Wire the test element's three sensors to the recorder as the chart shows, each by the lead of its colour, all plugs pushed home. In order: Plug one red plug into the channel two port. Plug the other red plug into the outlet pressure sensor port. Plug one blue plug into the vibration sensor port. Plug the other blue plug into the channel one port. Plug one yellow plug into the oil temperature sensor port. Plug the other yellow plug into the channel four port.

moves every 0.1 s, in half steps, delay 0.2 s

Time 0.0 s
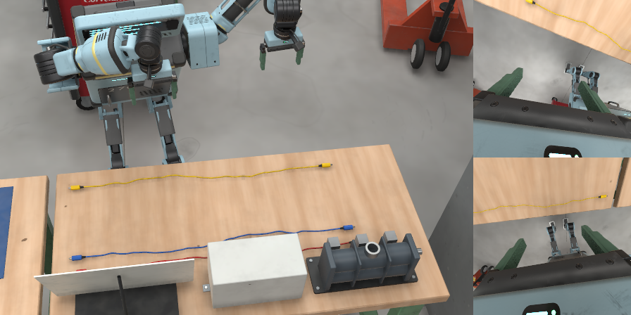C550 R457825575500600500403500475110e386800582 L555832623500600500403501475110e544795697

hold
B500501500
B501504501
B503508501
B505513501
B506517502
B506520503
B507523503
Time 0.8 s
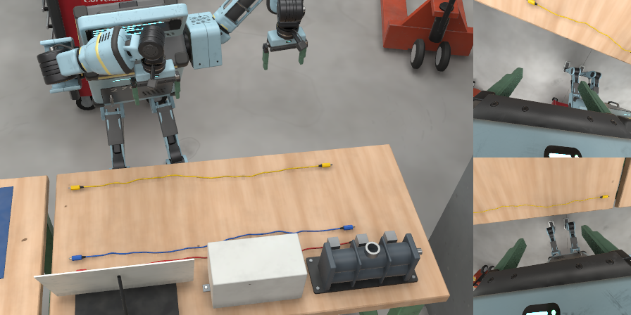C550 R461825575500600500403500475110e389800582 L558832624501600500403501475110e547795697

B509526503
B510530504
B511532504
B511534504
B511535504
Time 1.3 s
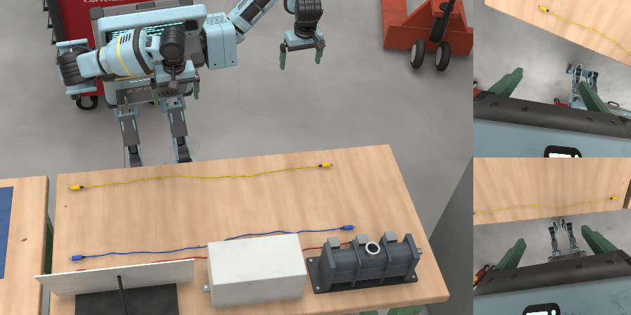C550 R478825574500600500404500474110e409800580 L575832624501600501404501473110e565795698

B512536505
B512538505
B513538505
B513537505
B512537505
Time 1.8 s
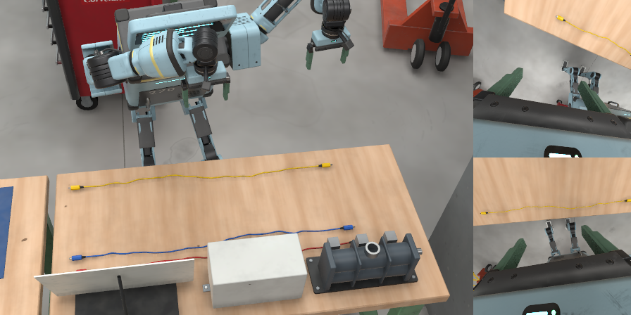C550 R501825574500600500404500472110e432800579 L597832626500600501404501472110e585795699

B511536504
B511535504
B511533504
B510531504
B509527503
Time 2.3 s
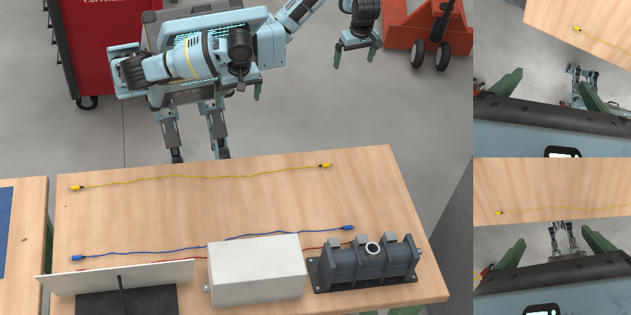C550 R524825574500600500404499470110e454800577 L619832628500600500405501470110e606795700

B508524503
B507521503
B506518503
B505514502
B503510501
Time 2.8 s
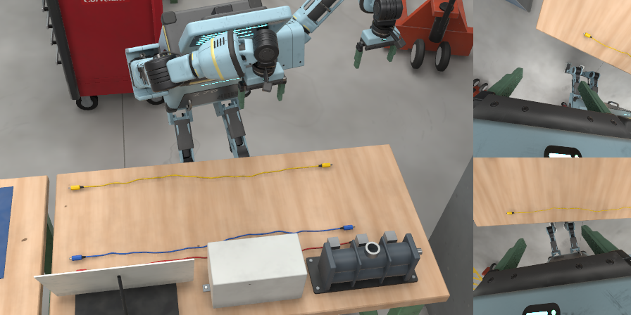C550 R538825575500600500405499469110e466800577 L633832629500600501405501469110e617795701

B502506500
hold
hold
R487506492498504500500 L501514510498498500500
R471512482498510498495 L506532525496494499494
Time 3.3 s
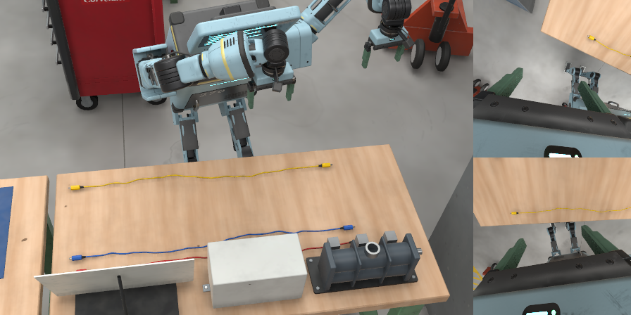C550 R544825575500600500405499469110e472800577 L638832629500600501405500469110e622795702

R455520470496516499500 L510552541495490497500
R442524462494522499497 L512568551493486497494
R431530456492526499500 L512580557492484497500e499558577
R424532453492528499496 L513586559489484496495e483554579
R422532451492528499500e419512488 L512590555491482495500e473546575
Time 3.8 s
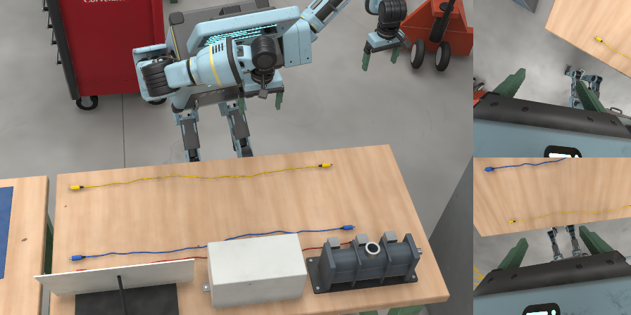C550 R534830568500600496402499480102e461801572 L640843637502600497408501462100e624804713

R422534449492528499497e422512491 L511594549491480495494e467538565
R424534449492528501500e426516495 L512596541491480493500e464528556
R424534451492526501496e431520496 L509600531489478494493
R422534451492526501500e433522498 L504604516489476492500
R420536449492528503496e436522501 L501604496488474490494
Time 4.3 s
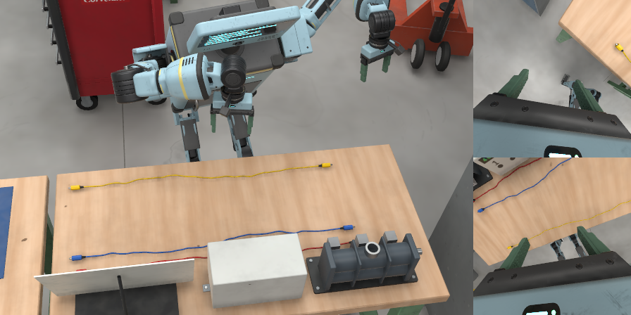C550 R511840553499599488400500509091e436806568 L643871652509599487416500445083e615818734

R422536449492528503500e442522503 L493594467490476489500
R424536451492528503497e444524504 L487580439491478491496e561510451
R424536451492528503500e448526506 L482562418491480493500e587528431
R424536451492528503496e450526505 L478546406493484493497e598550413
R422536451493528505500e454526507 L477532400495486493500e601572400
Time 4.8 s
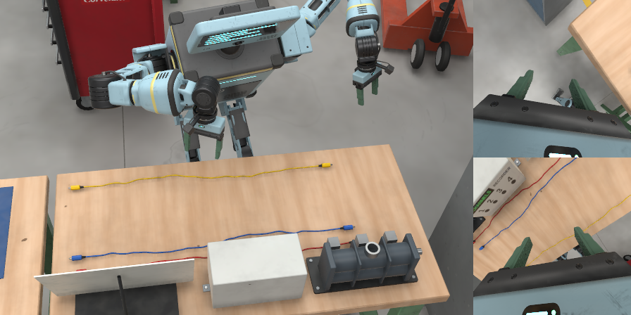C550 R490850539493598482406500535084e419813569 L641896643521596480431500428072e626821726

R422538451493526505497e459526508 L477522398495488495500e591598394
R431534456493524505500 L478512406495490497500e572610400
R438530461494522503500 L481506414497494496500e552616399
R440530462494520503496 L484504417497494496496e535630396
R435534459495522505500 L481504414497494496500e517638384
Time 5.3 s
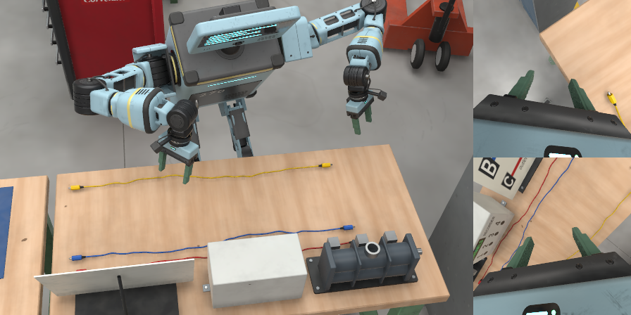C550 R470859526484596478418500557077e408820571 L635902617528593478439500421069e648847698

R433534457495524507497 L478498406497496496500e502616376
R429536454495524507500 L475498401497496496500e487592369
R427540454495526505496 L475498397497494496497e479558372
R424542453493526505500 L474500393497494496500e478520380
R424542453493526507497 L474498393497494496500e478490392
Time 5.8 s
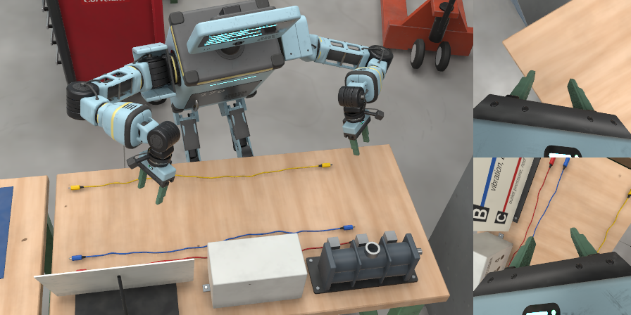C550 R454867516476595478430499572070e404825572 L631903594532592478443500418065e650873672

R424544453495526507500 L476498394497494496500e475480401
R428544452497526507496 L476498394495494497496e466486404
R429546454497524508500 L476502394496494499500e456498405
R431546454495524509497 L476502392498494498500e448500409
R431550454495524507500 L476502392497494496500e443496413
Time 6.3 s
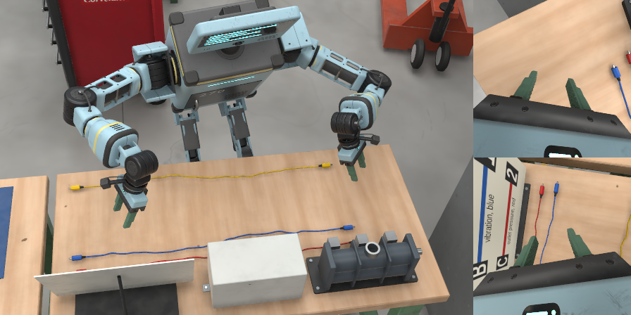C550 R433880502466592481451500587059e401831571 L624902565537591479448501414058e642873641

R431550454497524507497 L476502394495494497496
R434552453497524507500 L476504394495494497500
R439552454497522507500 L477508396497494496500
R445552458497518507500 L479510400495494497500
R454548462499516506497 L481510410495494495497
